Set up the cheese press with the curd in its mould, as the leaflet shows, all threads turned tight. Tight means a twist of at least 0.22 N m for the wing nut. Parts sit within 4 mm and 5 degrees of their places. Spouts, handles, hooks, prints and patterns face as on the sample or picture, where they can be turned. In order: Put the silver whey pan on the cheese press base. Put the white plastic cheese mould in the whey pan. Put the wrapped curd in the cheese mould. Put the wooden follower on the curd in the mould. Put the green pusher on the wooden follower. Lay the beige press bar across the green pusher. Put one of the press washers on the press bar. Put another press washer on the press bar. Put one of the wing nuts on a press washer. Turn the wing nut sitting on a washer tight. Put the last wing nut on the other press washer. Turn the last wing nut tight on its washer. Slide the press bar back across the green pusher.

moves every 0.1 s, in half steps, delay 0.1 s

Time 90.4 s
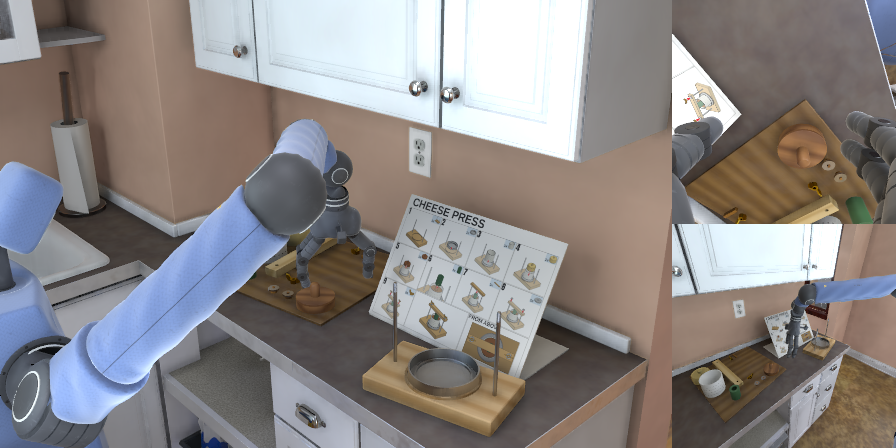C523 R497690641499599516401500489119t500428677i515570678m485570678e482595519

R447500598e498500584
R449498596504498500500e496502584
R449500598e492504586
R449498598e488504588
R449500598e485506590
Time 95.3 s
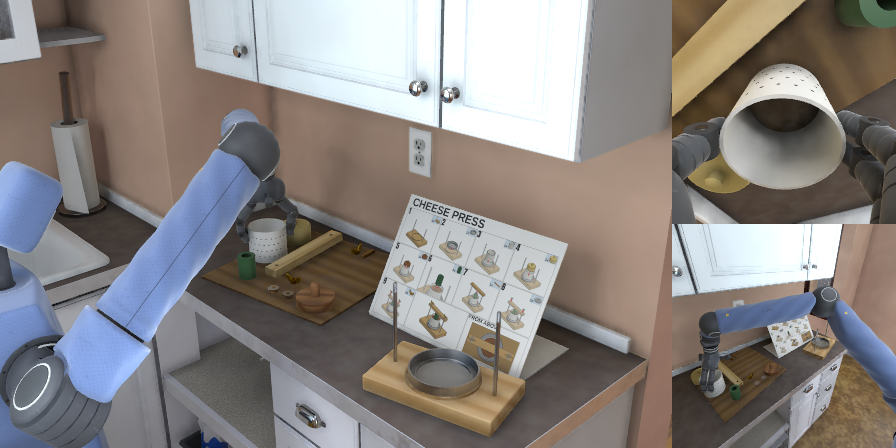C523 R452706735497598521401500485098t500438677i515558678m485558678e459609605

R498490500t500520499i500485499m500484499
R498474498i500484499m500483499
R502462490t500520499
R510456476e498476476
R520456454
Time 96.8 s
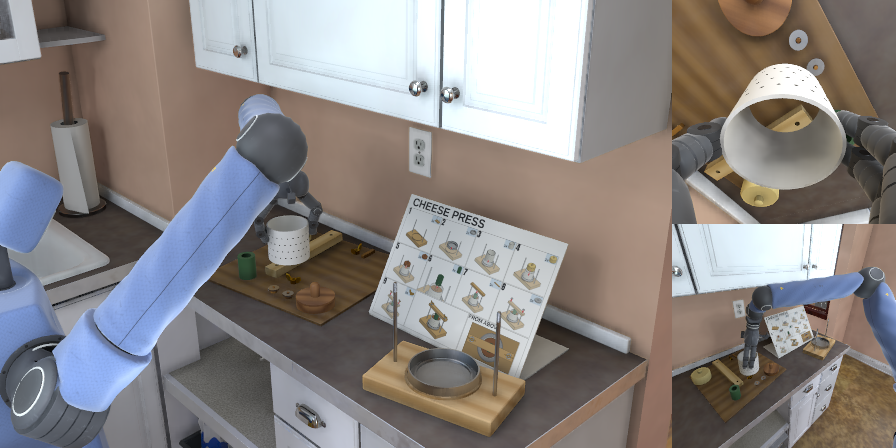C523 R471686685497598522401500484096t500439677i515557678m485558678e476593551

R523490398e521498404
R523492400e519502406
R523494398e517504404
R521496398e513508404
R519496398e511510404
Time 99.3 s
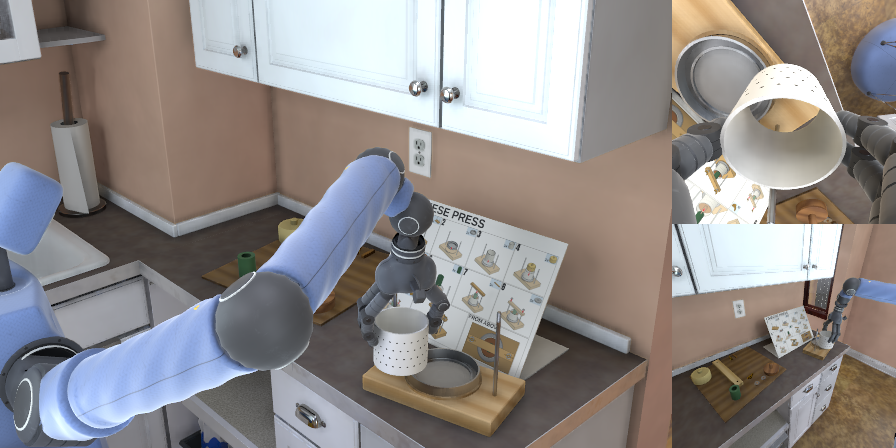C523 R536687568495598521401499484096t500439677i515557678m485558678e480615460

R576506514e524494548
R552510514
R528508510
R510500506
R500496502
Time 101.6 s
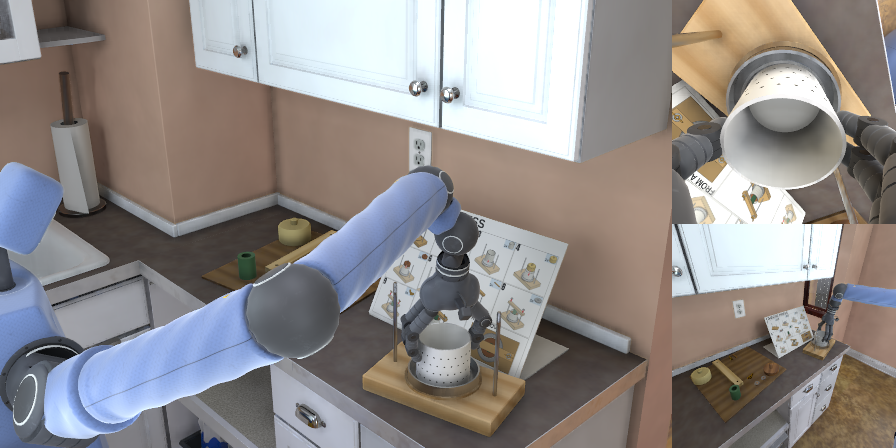C523 R552698571497598521401500484096t500439677i515557678m485558678e486618466

Rt500515500i500489500m500488500
Rt500505500i500496500m500496500
Rt500499500i500501500m500501500
Rt500498500i500502500m500502500
Rt500497500i500503500m500503500
Rt500496500i500504500m500504500
Rt500493500i500508500m500507500
Rt500496500
Ri500504500
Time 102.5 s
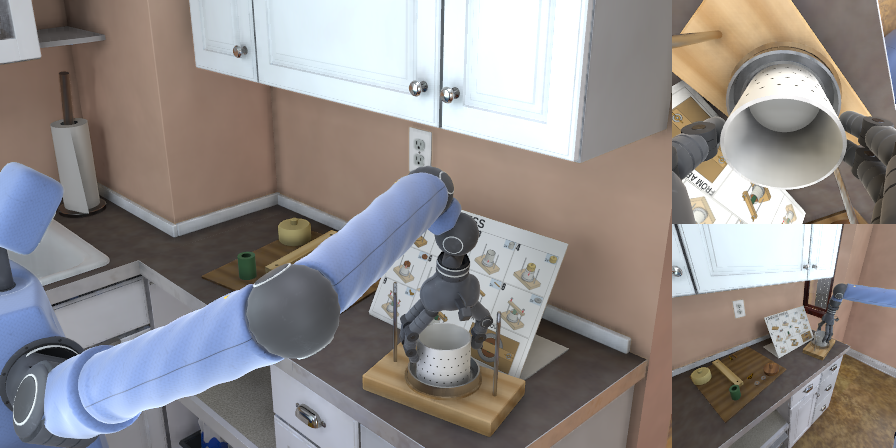C523 R552698571497598521401500484112t500431677i515566678m485566678e486618466

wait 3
R496494502
R498486502
R498474500e494486508
R496460500
R496452502
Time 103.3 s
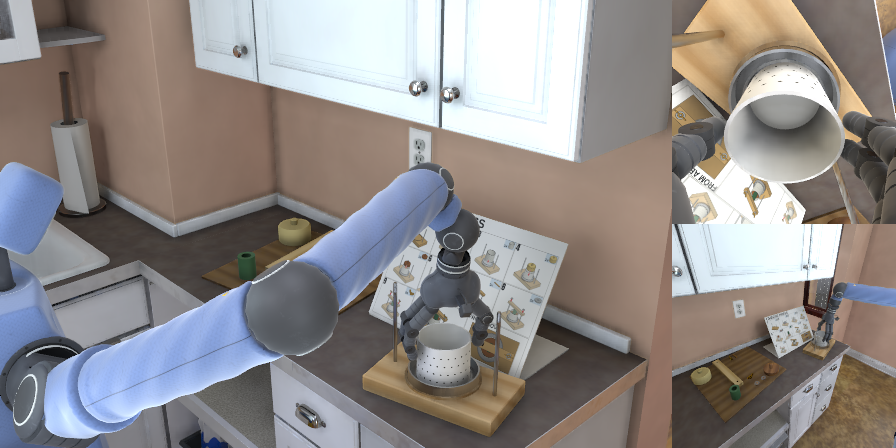C523 R552694571497598521401500484113t500431677i515567678m485567678e484615467

R496456502
R498468500
R498482500
hold
hold
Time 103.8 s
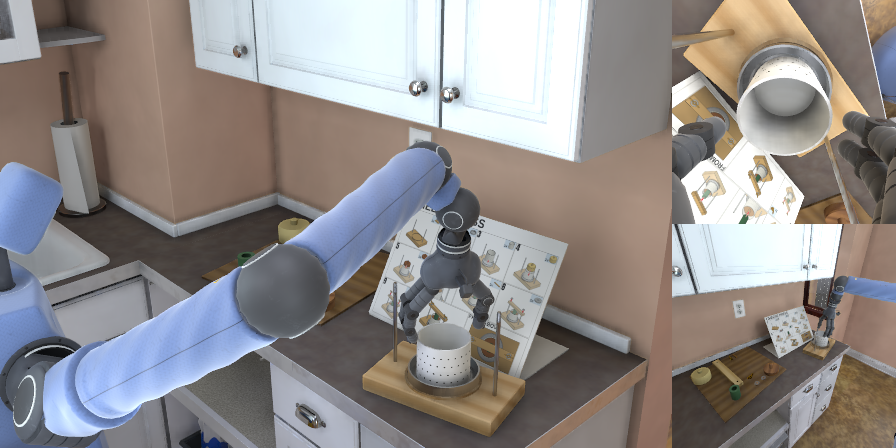C523 R552686571497598521401500484113t500431677i515567678m485567678e483612469

hold
R498486510t500511500i500492500m500492500
R500472522t500515500i500488500m500488500
R500462542t500512500i500488500m500488500
R496458560i500488500m500488500
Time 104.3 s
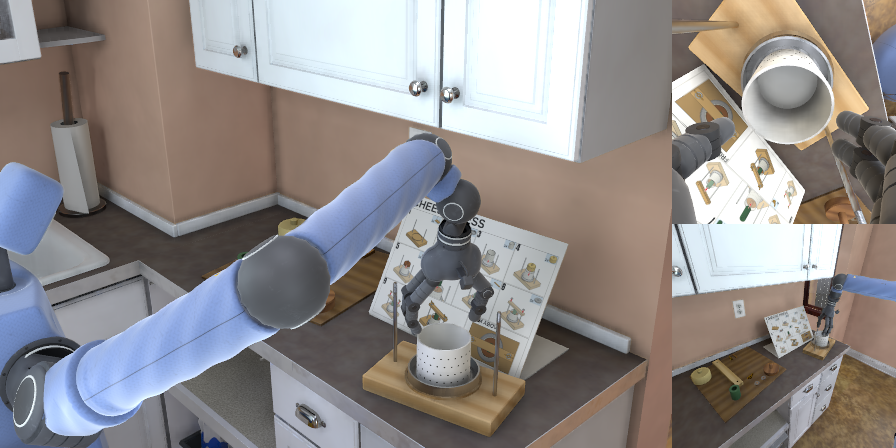C523 R552681576497598521401500484090t500444677i515556678m485557678e483609474

R488454578t500502500i500488500m500488500e502466568
R478454584t500503500i500488500m500488500e498466568
R462460580t500506500i500488500m500488500
R452470570t500511500i500488500m500488500
R446482550t500512500i500488500m500488500
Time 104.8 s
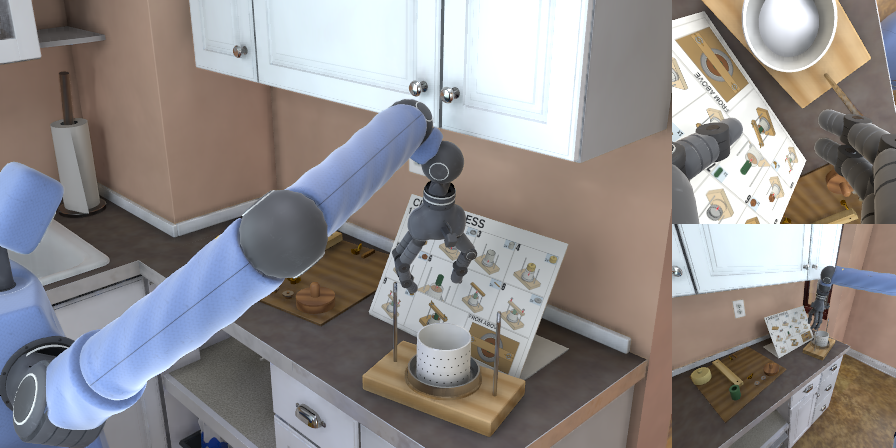C523 R545671597497598520401500484065t500451677i515539678m485539678e482601490

R440494530t500512500i500488500m500488500
R434506510t500512500i500494500m500495500
R434516498t500512500i500495500m500495500e498512462
R448522492t500503499i500496499m500496499
R466520494t500509497i500490497m500490497
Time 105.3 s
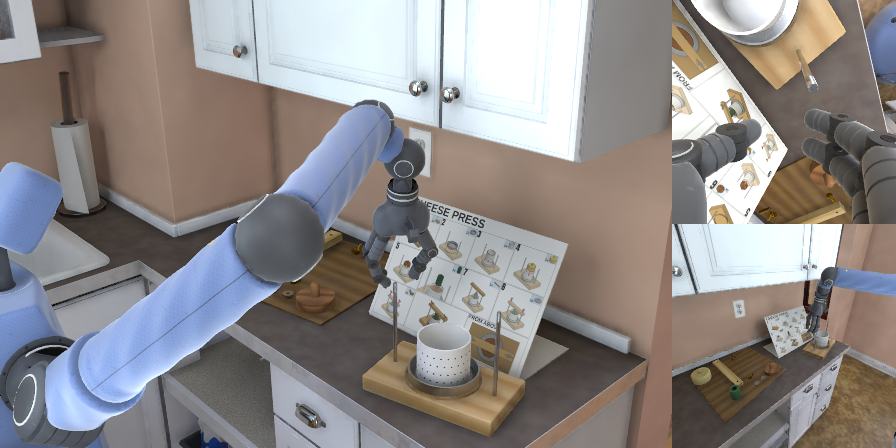C523 R529674600497598521401501484037t500468677i515527678m485528678e481602484

R484512498t500503499i500498499m500498499
Rt500510498i500495499m500495499
Rt500499502i500505502m500504502
Rt500501500i500500501m500500501
Rt500497501i500504501m500504501
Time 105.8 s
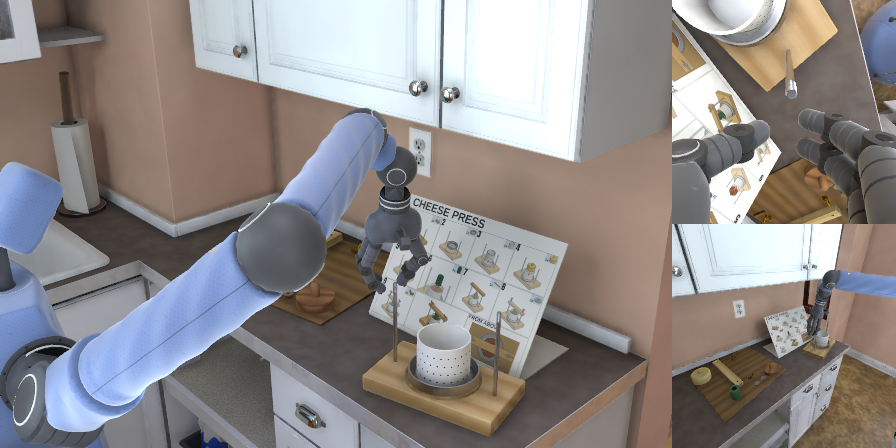C523 R527676600497598521401500484028t500473676i515524678m485525678e482604482

Rt500498501
B499504505
B496514519
Ri500501500 B492525536
B489533547
B489534548
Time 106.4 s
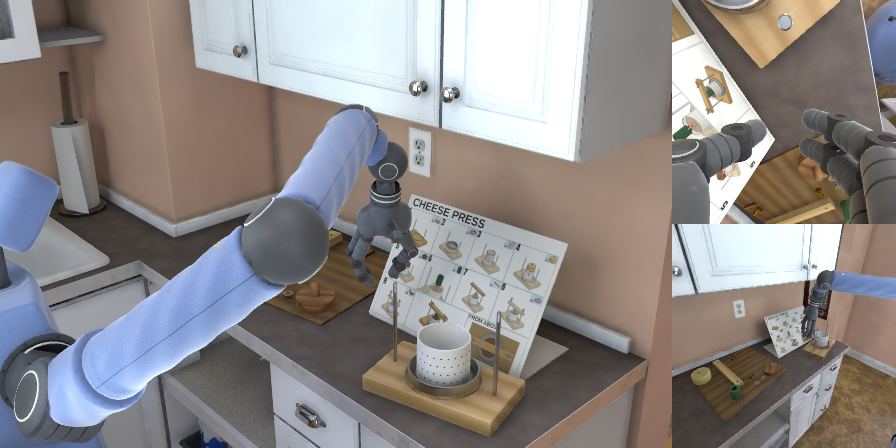C523 R518676620495598521403500476033t500471677i515527678m485527678e481603504

B492528539
B496515522
hold
hold
hold
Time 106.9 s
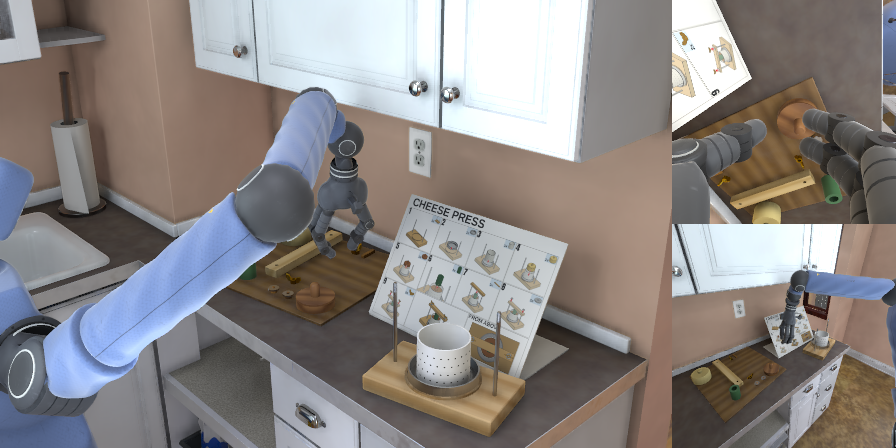C523 R504676643493598520405500467033t500471677i515527678m485527678e479604519

hold
hold
hold
hold
hold
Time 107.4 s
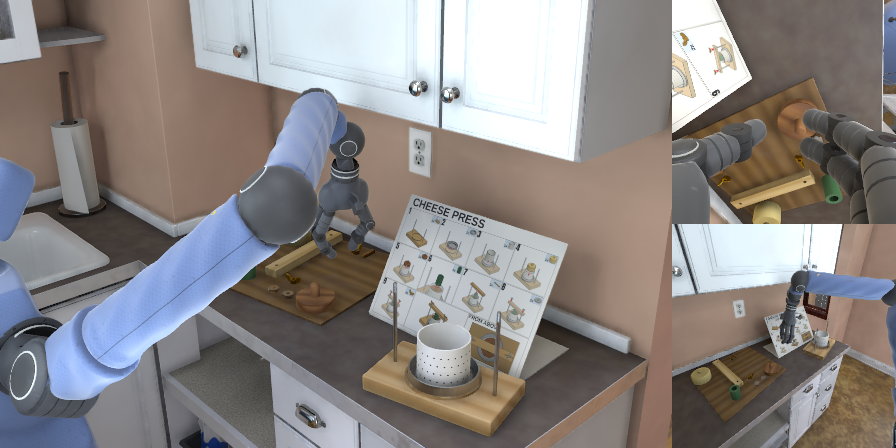C523 R503676644493598520406500467033t500471677i515527678m485527678e479604520

hold
R494496502
R484490506500500498500
R472484512502502496500
R450482526504504492500
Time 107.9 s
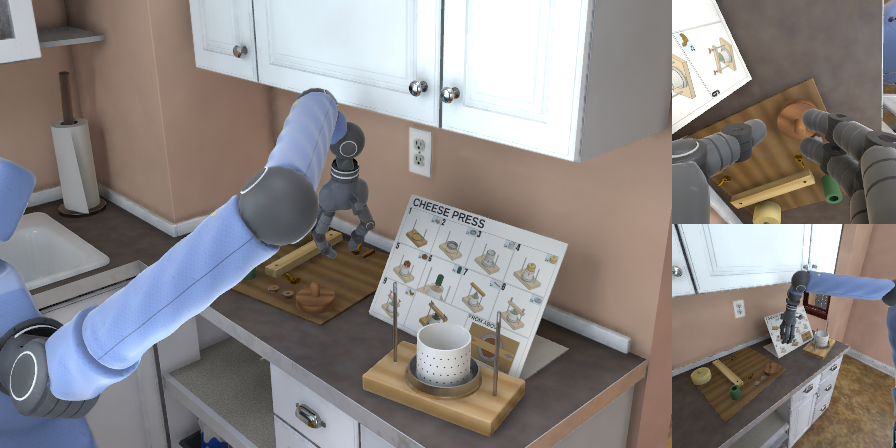C523 R502675644494598520405501467033t500471677i515527678m485527678e478603520

R430484540506504490500
R420488556506504490500e492486524
R416494570506504488500e490480540
R422502580506504488500e492482554
R430508586508504490500e494486564
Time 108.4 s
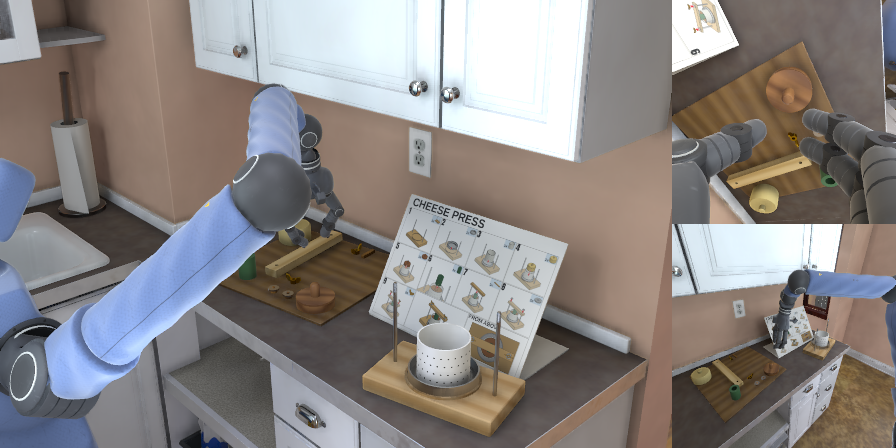C523 R482673659505597525405512472033t500471677i515527678m485527678e475597530

R441512592508504492500e496490572
R451516596506504492500e494492582
R461520600506504492500e492494588
R469524602506502492500e491498592
R477522602506502494500e491504592
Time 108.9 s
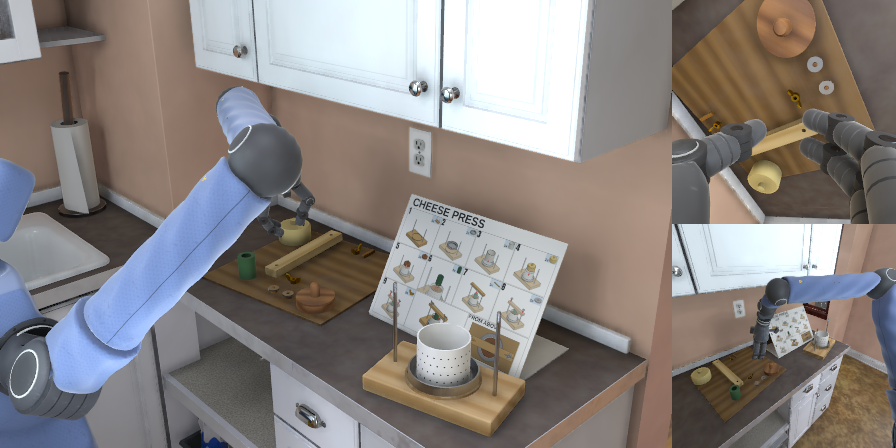C523 R470678686515595529405522476033t500471677i515527678m485527678e471593554

R481524604506502494500e489508596
R485526604504504494500e489512598
R489528604504504496500e485516600
R493530606504502496500e483520598
R497528604504502496500e481524598
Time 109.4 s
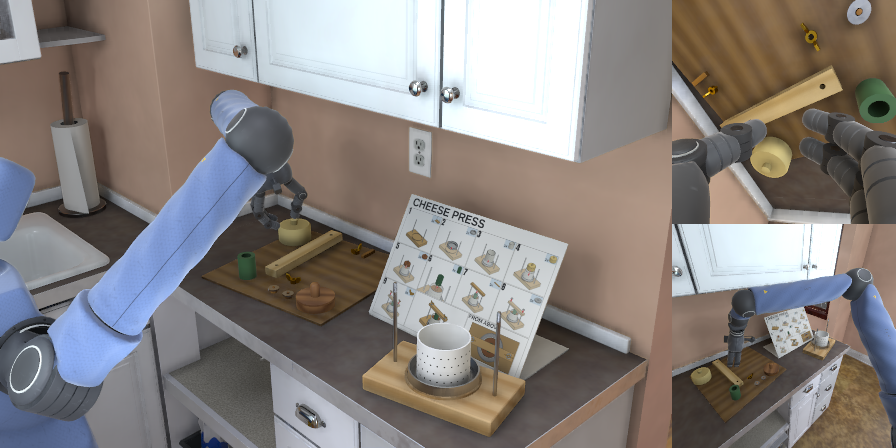C523 R466686715519593531406526480033t500471677i515527678m485527678e466596583

R499528604e477528600
R501530604500502498500
R503530604500504500500
R503530602498504502500
R507528596494504506500
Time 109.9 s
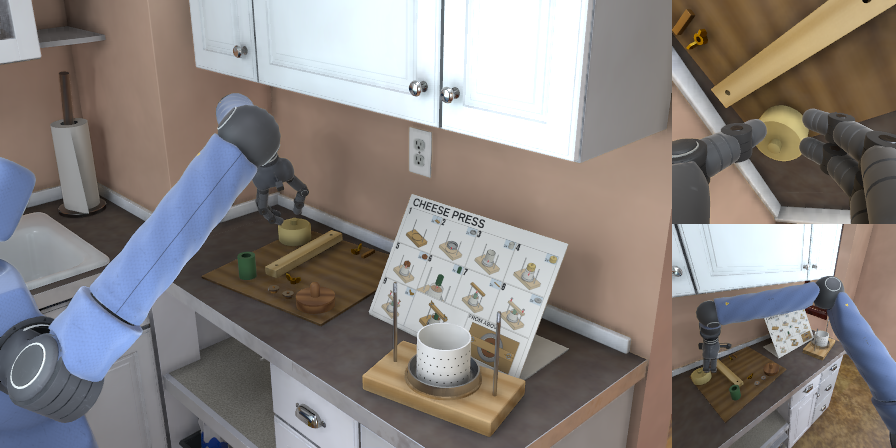C523 R466695744520593529405526482033t500471677i515527678m485527678e457604612

R508522584492504508500
R510516562488504512500
R508508542486502514500
R506504520482502516500
R502498506482504518500
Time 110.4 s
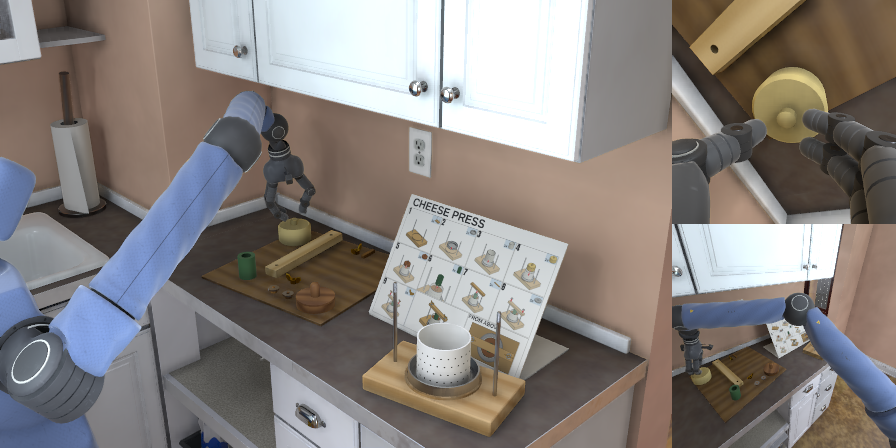C523 R468700761509598517402512482033t500471677i515527678m485527678e443616637

R500496498484504514500
R500496492488502510500
hold
R498498496
hold
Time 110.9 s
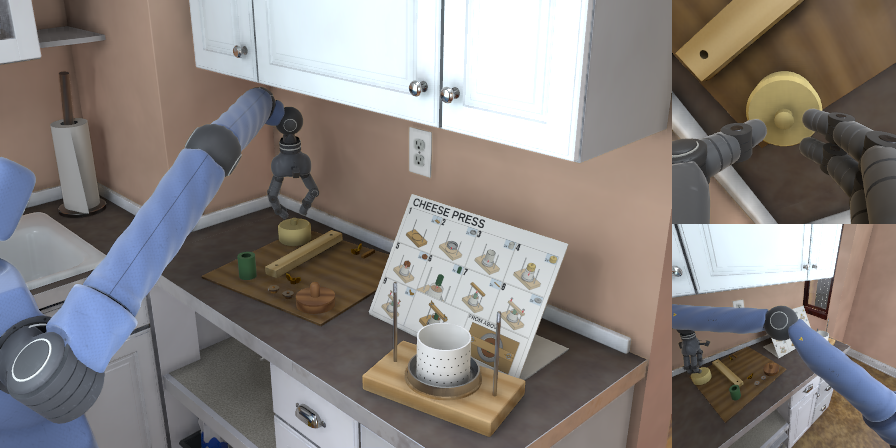C523 R469700761499600507401500483033t500471677i515527678m485527678e435621646

hold
hold
R496498498500502500500
R496506498
R498518498
R500526498
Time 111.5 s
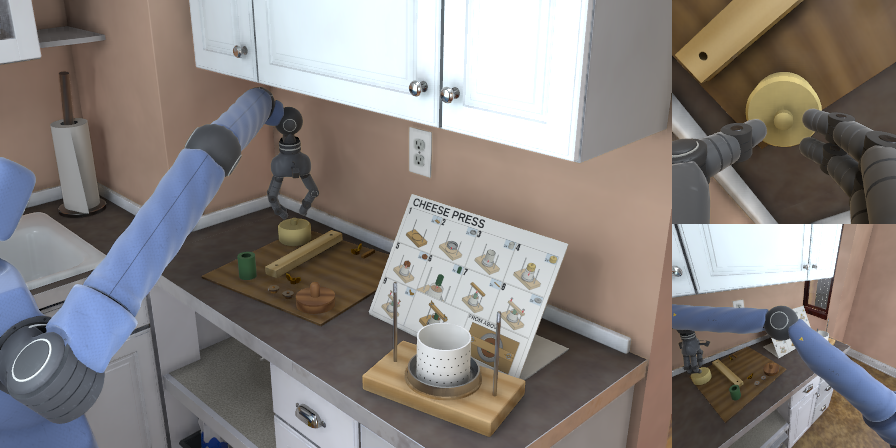C523 R468701761499600507401500484033t500471677i515527678m485527678e436622646

R498526500
R496518500
hold
hold
hold
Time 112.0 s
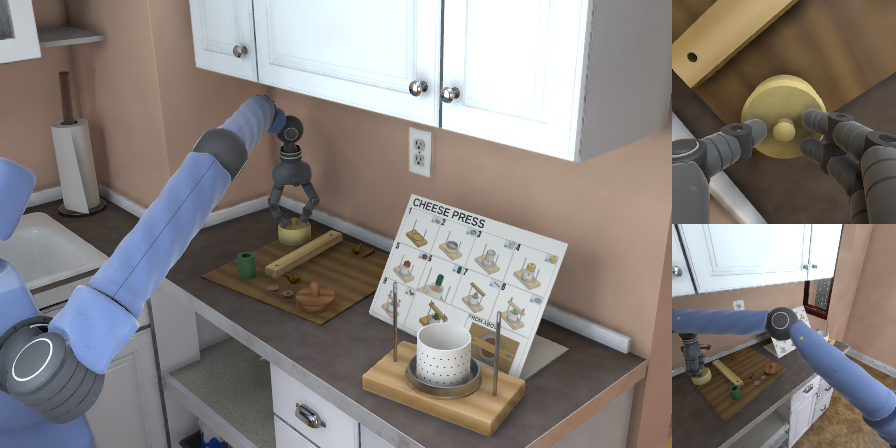C523 R469706761499600507401500484033t500471677i515526677m485527678e438623645

Rt500505500i500496501m500495500
hold
Rt500506500
Rt500505500i500495500m500495500
Rt500505500i500494500m500495500
Rt500501500
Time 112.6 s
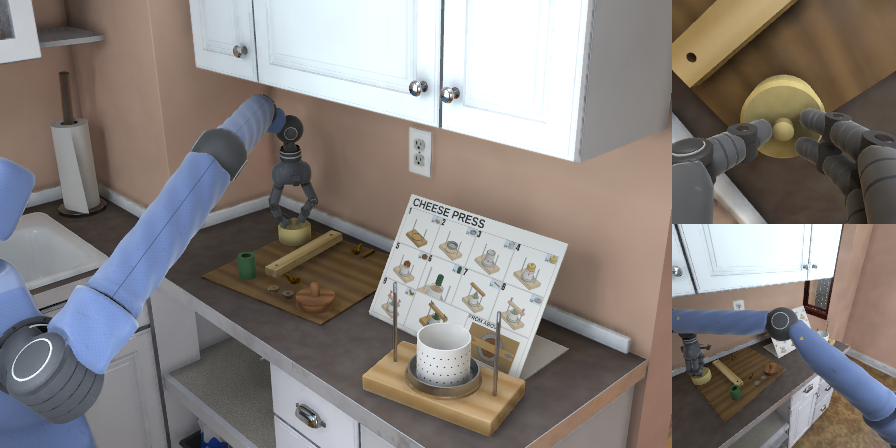C523 R469706761498600507401499485022t500478677i515523678m485521678e438623646

Rt500499500i500495500m500495500
Ri500495500m500495500
Ri500495500m500495500
Ri500495500m500495500
Ri500495500m500495500
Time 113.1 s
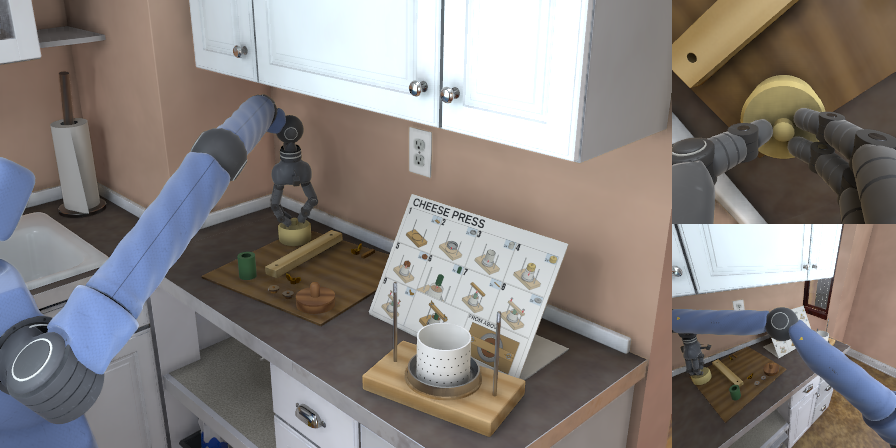C523 R469706761498600507401500485016t500477677i515518678m485514678e438623646

Ri500495500m500499500
Ri500495500
Ri500495500m500501499
Ri500495500
Rt500506498i500497499m500496499
Rt500515495i500491496m500489497
